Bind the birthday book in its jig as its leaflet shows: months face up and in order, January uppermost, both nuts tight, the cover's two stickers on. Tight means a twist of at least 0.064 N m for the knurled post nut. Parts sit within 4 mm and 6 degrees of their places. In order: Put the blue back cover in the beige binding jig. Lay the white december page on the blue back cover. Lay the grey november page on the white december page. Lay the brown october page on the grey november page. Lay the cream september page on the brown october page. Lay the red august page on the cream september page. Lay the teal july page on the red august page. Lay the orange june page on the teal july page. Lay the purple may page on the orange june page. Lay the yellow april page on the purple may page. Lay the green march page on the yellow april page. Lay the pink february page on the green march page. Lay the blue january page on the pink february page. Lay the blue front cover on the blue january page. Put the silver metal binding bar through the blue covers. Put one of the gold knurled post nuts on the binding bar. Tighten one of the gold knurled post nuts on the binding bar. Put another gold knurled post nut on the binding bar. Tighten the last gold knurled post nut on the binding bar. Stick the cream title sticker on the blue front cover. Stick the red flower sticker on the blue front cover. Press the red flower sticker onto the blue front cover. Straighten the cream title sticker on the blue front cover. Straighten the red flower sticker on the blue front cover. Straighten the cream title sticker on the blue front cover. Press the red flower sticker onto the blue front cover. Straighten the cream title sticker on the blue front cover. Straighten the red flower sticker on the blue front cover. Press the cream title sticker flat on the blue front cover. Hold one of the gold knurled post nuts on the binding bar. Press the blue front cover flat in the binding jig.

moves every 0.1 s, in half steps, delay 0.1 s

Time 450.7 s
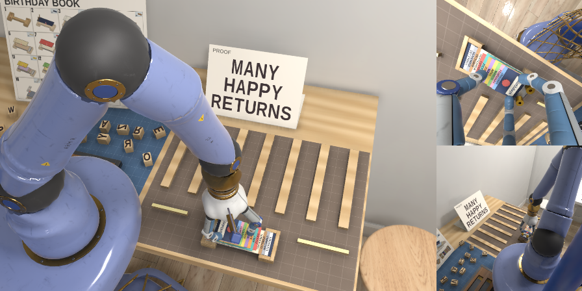C552 R490713362500600500405500530056t500449646i526511647m475514648e464576341

R499504502
R500504500
hold
Ri497499500m502500500
hold
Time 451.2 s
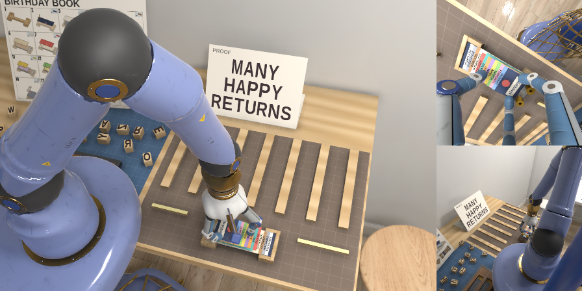C552 R490714363500600500405500530056t500449646i527511647m475514648e464577341

Ri498499500
Ri499500500m498501500
Ri500501500m495503500
Ri501500500
Ri501500500m494504500
Rm493504501
